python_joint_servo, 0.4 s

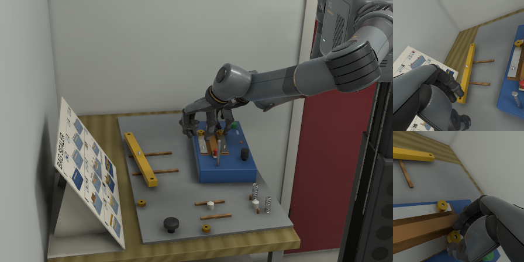R joints -3 13 -45 107 -30 -96 89, 429 -128 91, 0 0 -100, 68 -73 0, 24, tips 18 27 123, 25 68 124, 6 67 123, -13 42 60. L joints 57 77 -84 125 42 -36 48, 520 150 207, -1 0 -100, -82 57 1, 34, tips 16 -22 124, 26 -72 125, 6 -72 124, -13 -40 67. Torso joints 851. Base. Camera 591 1430 840, -4 -90 -44, -100 3 3
right.servo_j([-0.058, 0.230, -0.787, 1.867, -0.525, -1.680, 1.558])
right.gripper.move(0.024)
right.move_thumb(0.018, 0.027, 0.123)
right.move_index(0.025, 0.068, 0.124)
right.move_middle(0.006, 0.067, 0.123)
right.move_ring(-0.013, 0.042, 0.060)
left.servo_j([0.998, 1.348, -1.470, 2.176, 0.733, -0.623, 0.842])
left.gripper.move(0.034)
left.move_thumb(0.016, -0.022, 0.124)
left.move_index(0.026, -0.072, 0.125)
left.move_middle(0.006, -0.072, 0.124)
left.move_ring(-0.013, -0.040, 0.067)
torso.move(0.851)
base.move(0.000, 0.000, 0.000)

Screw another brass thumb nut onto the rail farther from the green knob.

right.servo_j([-0.053, 0.242, -0.769, 1.945, -0.515, -1.721, 1.488])
right.gripper.move(0.025)
right.move_thumb(0.017, 0.026, 0.123)
right.move_index(0.025, 0.069, 0.124)
right.move_middle(0.006, 0.068, 0.124)
right.move_ring(-0.013, 0.041, 0.063)
left.servo_j([1.013, 1.310, -1.482, 2.080, 0.793, -0.579, 0.773])
left.move_thumb(0.016, -0.021, 0.124)
left.move_ring(-0.013, -0.040, 0.066)
